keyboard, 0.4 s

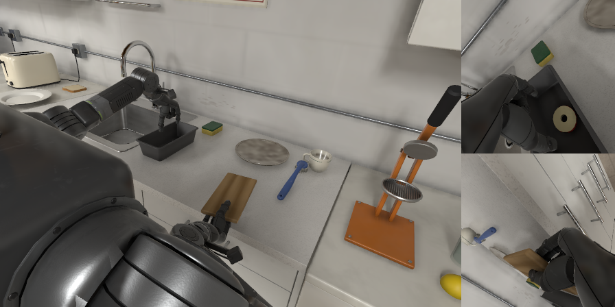R 26 480 552, 32 -21 92, 15 97 17, 9, tips 14 35 124, 20 59 126, 4 59 125, -13 55 122, -28 55 110. L -211 440 981, -5 100 3, -50 0 -86, 55, tips 15 1 125, 15 -95 126, 6 -44 74, -10 -40 66, -22 -39 60. Camera 552, 4 49 87, 100 -7 0

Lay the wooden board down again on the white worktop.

R> x9 ring 0 -1 0 L> a6 r52 s24 i7 j12 x1
